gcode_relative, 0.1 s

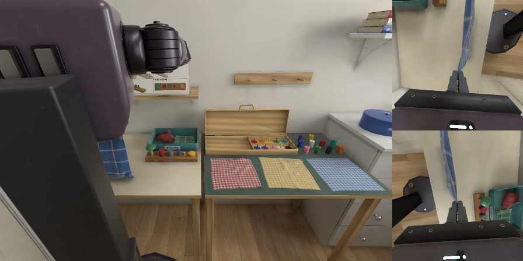R 348 -12 1065, 21 9 -97, 94 -28 18, 2. L 414 232 1067, 14 -18 -97, -96 23 -18, 2. Base. Camera -431 -200 1482, 86 -19 -48, -23 -97 -2

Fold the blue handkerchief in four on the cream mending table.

T1 G91 G1 X9.4 Y-0.2 Z-1.8 A0.0 B0.9 C-0.2 S0.4
T2 G91 G1 X8.3 Y-0.2 Z-1.3 A0.0 B0.7 C-0.2 S4.4
